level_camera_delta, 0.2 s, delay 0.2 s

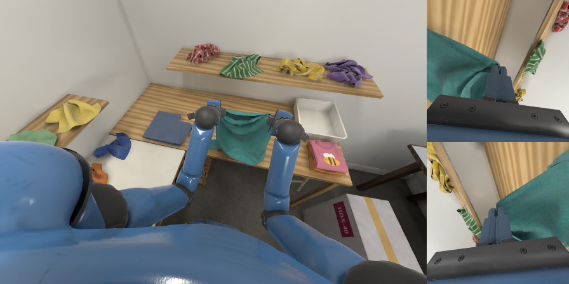R 273 467 451, 20 57 80, -24 82 -52, 4. L 22 466 514, 20 56 80, 3 -82 57, 2. Base. Camera 1611, 0 82 57, 100 0 0

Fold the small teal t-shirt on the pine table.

R486526526497498499501 L487526527497501503501 B500500500
